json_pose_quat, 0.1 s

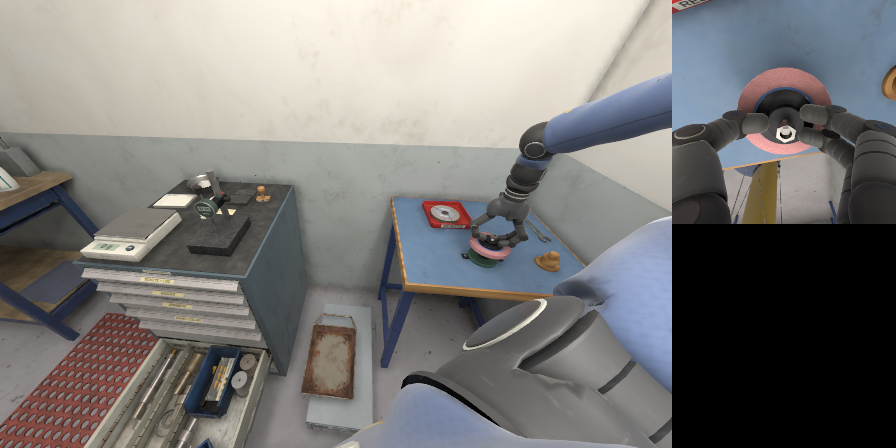R 335 -821 86, -2 -1 -100, -80 -60 2, 34, tips 0 -29 158, 15 27 160, -15 28 160. Base. Head -32 38. Camera 125 -55 629, 67 -41 -63, -52 -85 0
{"arm": {"position": [0.335, -0.821, 0.086], "rotation": [0.010, 0.895, -0.447, -0.008], "gripper": 0.034, "thumb": [0.000, -0.029, 0.158], "index": [0.015, 0.027, 0.160], "middle": [-0.015, 0.028, 0.160]}, "base": [0.000, 0.000, 0.000], "head": [-0.550, 0.671]}

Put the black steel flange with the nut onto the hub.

{"arm": {"position": [0.335, -0.820, 0.086], "rotation": [0.009, 0.896, -0.443, -0.009], "gripper": 0.037, "thumb": [0.000, -0.031, 0.158], "index": [0.015, 0.029, 0.160], "middle": [-0.015, 0.030, 0.160]}, "head": [-0.548, 0.671]}
